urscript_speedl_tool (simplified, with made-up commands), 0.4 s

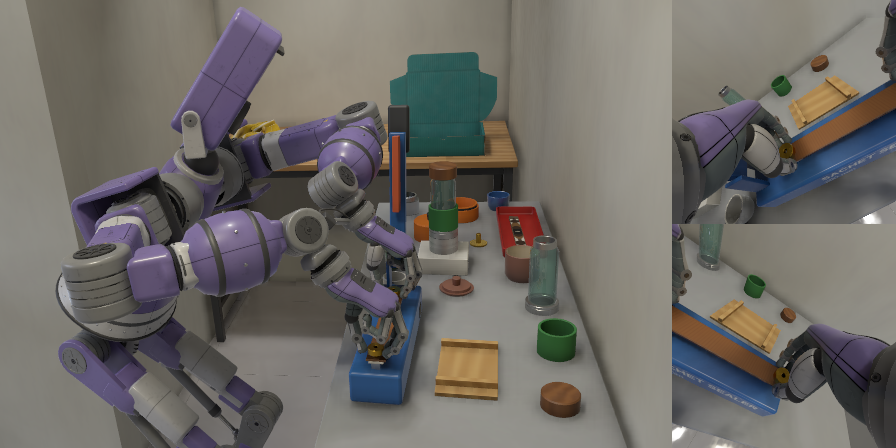R 26 585 954, -1 100 0, 97 1 -24, 25, tips 14 26 124, 24 66 125, 6 66 125, -10 42 56. L 69 586 1149, -1 100 0, -98 -1 18, 25, tips 16 -26 125, 23 -66 126, 6 -66 126, -10 -42 57. Base. Camera 682, -2 37 93, 100 6 0

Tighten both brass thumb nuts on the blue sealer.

right: speedl(in_tool([-0.001, 0.000, 0.001, 0.01, 0.00, -1.73]), a=5)
right: rq_move(181)
right: set_thumb([0.000, 0.000, 0.000])
right: set_index([0.000, 0.003, 0.000])
right: set_middle([0.000, 0.006, 0.000])
right: set_ring([0.000, -0.005, 0.014])
left: speedl(in_tool([-0.001, 0.000, 0.000, 0.00, -0.01, -1.73]), a=5)
left: rq_move(177)
left: set_thumb([-0.003, 0.000, 0.000])
left: set_index([0.001, -0.003, 0.000])
left: set_middle([0.000, 0.000, 0.000])
left: set_ring([0.000, 0.002, 0.012])
set_base([0.000, 0.000, 0.000])
